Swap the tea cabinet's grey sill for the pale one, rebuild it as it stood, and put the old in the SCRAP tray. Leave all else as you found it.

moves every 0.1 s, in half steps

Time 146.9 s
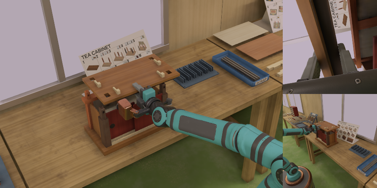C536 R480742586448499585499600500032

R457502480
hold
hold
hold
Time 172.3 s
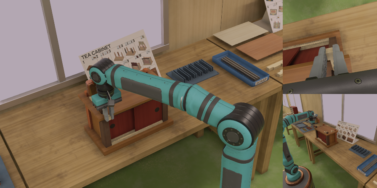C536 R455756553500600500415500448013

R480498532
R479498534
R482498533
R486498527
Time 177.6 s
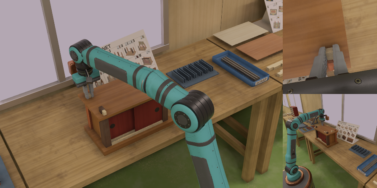C536 R431756593501600500415500448013

R503496499502500501517
hold
hold
hold
R504488498
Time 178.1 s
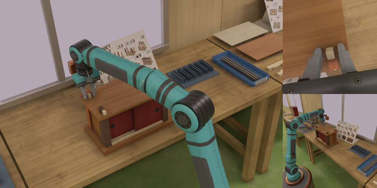C536 R431756593500600500415500448030

R504474498
R516458500
R535446505
R563446515
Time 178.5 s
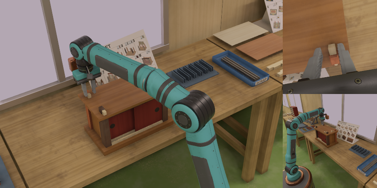C536 R433751593500600500415500448030

R592450526
R615464538
R626474544
R630482549500502500500
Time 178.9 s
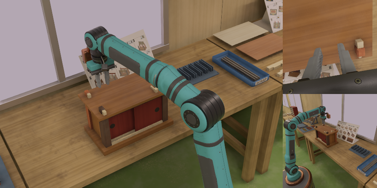C536 R450744599500600500415500448030

R629490550
R629494553
R630498552
R629502554
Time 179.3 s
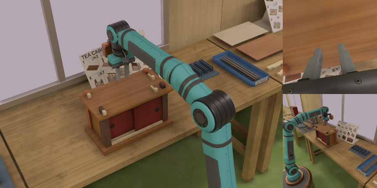C536 R469743606500600500414500449030

R629506554
R624512553501502498500
R621514551
R604516544
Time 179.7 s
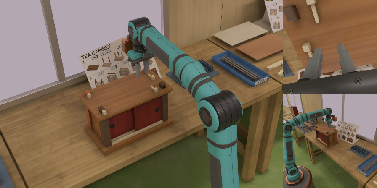C536 R493745617499600500414500449030

R579514535
R550510522
hold
hold
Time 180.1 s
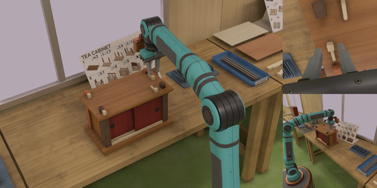C536 R503747622500600500414500449030

hold
hold
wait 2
R499498497
hold
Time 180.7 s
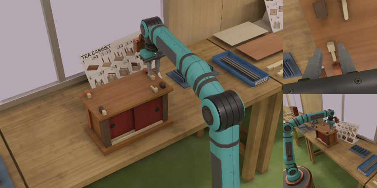C536 R504747622500600500414500449030

hold
hold
R497514501
R496530502500498500500
R496544502
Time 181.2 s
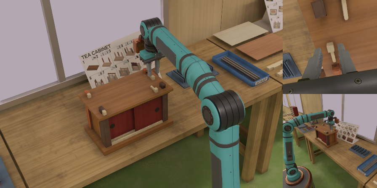C536 R503749622500600500414500449030

R499544502
R501530498
hold
R501502498
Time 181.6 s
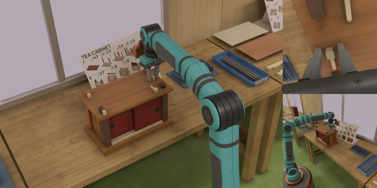C536 R503755623500600500414500449030

R501498498500500500470
hold
hold
hold
hold
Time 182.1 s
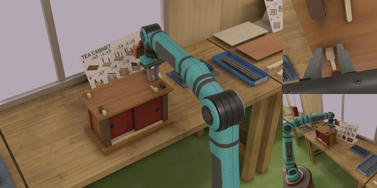C536 R503755623500600500414500449016

hold
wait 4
R496498507500498500500
R492498516
R485498528
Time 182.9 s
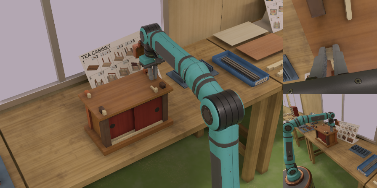C536 R502756624500600500415500448013

R479498534
R477498538
R476498539
R481498531
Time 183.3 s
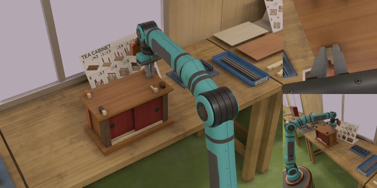C536 R499755629501600500415500448013

R488498520
R495496509
hold
R500498500
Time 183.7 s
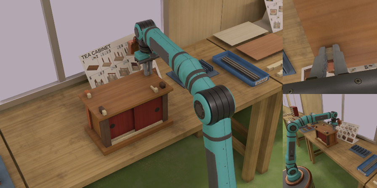C536 R497755633500600500415500448013

hold
hold
R501498498500500500517
hold
hold
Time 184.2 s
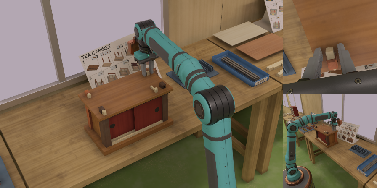C536 R497756633500600500415500448030

hold
R501490498
R502478497
R503464488
R508454472
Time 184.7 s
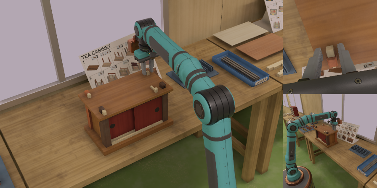C536 R497753633500600500415500448030

R512452446
R519456418
R526466396
R530478382500502500500
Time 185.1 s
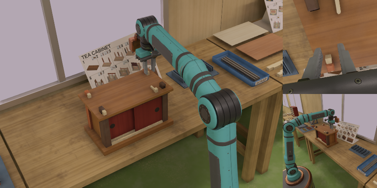C536 R499746621500600500415500448030

R530490382
R529500387
R524508405
R522512429499502502500
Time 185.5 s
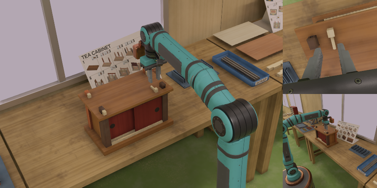C536 R504745604500600500414501449030

R514510457
R508504479
R503500490500500500500
hold
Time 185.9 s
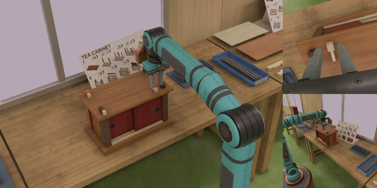C536 R506747597500600500414500449030

hold
hold
R499514502
R498530503500498500500
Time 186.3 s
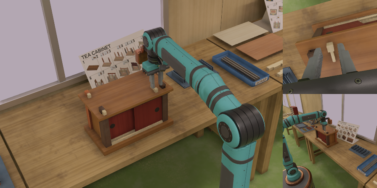C536 R506748597500600500414500449030

R498546503
R499546502
R501532498
R501514498
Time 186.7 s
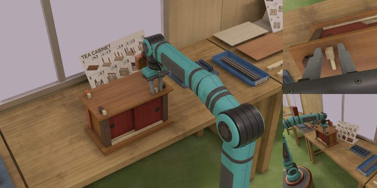C536 R505755597500600500414500448030

hold
R501498498500500500470
hold
hold
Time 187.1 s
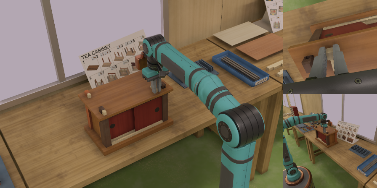C536 R506756597500600500414500448013

hold
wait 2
R510494487
R521492477
R541490464
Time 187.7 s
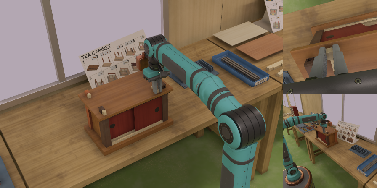C536 R507755595500600500414500448013

R558494458500498500500
R572496466
R571500482
R555502503
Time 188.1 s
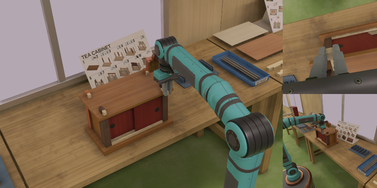C536 R519755590500600500415500448013

R534504514
R515502514
hold
hold
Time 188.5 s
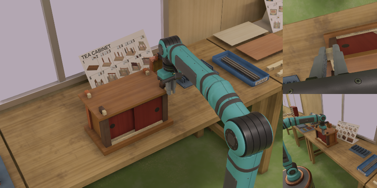C536 R522756593500600500415500448013

hold
R497498505
R492498514
R484498526
R480498532
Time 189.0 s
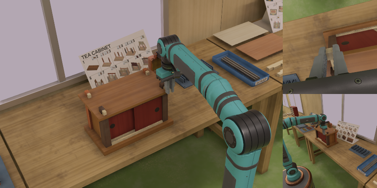C536 R520755596500600499415500448013

R479498534
R478498531
R483498525
R489498514
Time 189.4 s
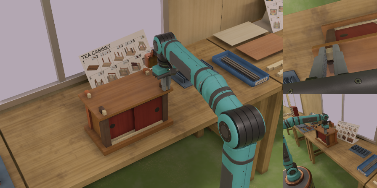C536 R516756601500600499415500448013

R496498507
hold
hold
hold
R501498498500500500517
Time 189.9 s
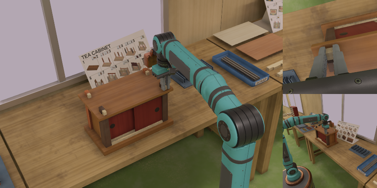C536 R516756602500600499415500448013

hold
hold
hold
R501496498
R499484497
